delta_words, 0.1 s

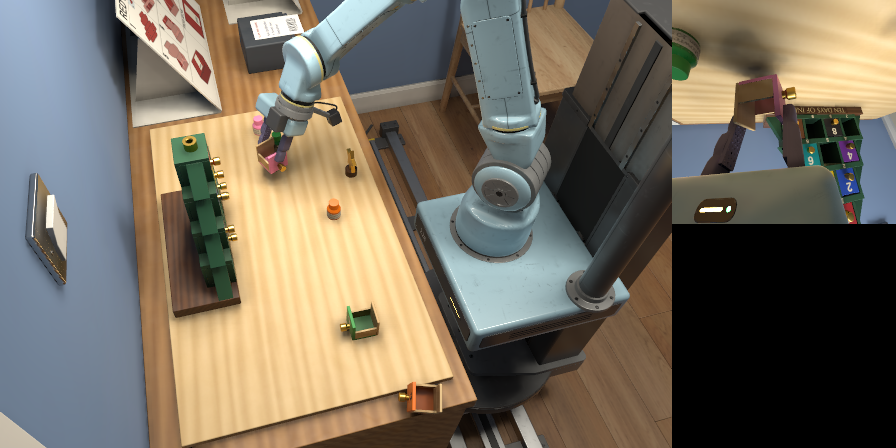R -106 791 772, -33 90 -28, 64 -1 -77, 43. Camera 1678, 0 79 61, 100 0 0

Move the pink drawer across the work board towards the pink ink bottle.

R down 24 away 3 tipaway 1 ccw 4 close 5
